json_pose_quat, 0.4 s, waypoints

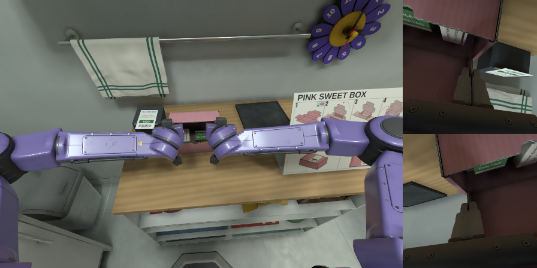R 573 -90 965, 83 -3 -55, 8 100 5, 2. L 575 87 964, 83 5 -56, -9 99 -4, 6. Base. Camera 127 -5 1441, 65 -4 -76, -5 -100 0
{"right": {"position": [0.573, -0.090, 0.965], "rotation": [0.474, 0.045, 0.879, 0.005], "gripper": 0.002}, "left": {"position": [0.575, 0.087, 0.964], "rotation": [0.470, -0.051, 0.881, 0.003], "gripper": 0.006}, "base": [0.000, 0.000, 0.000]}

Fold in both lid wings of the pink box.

{"right": {"position": [0.565, -0.090, 0.955], "rotation": [0.528, 0.024, 0.849, 0.004], "gripper": 0.000}, "left": {"position": [0.567, 0.088, 0.953], "rotation": [0.526, -0.031, 0.850, -0.001], "gripper": 0.000}}
